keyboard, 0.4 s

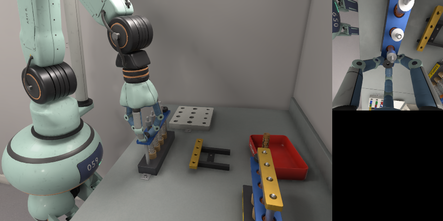R -79 282 481, 0 100 0, 81 0 -58, 19, tips 0 -17 146, 17 7 146, -13 11 145. Base. Camera 406, -3 41 91, 100 7 0

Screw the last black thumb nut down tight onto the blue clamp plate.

> d1 e29 x15 index -2 3 0 middle -1 -2 1
